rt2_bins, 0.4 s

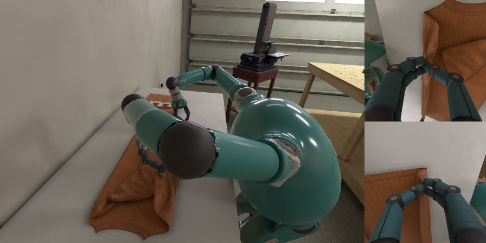R 396 -326 66, -32 0 -95, -95 1 32, 0, tips 0 -9 145, 12 4 146, -12 4 145. L 418 181 157, -31 0 -95, 95 1 -31, 0, tips 0 4 142, 12 -8 146, -12 -5 145. Base. Camera 291 672 622, 10 -87 -49, -99 -14 4

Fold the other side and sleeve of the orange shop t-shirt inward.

0 135 128 122 128 139 128 255 128 128 128 128 128 128 128 128 128 150 129 109 128 138 128 255 128 128 128 128 128 128 128 128 128 128 128 128
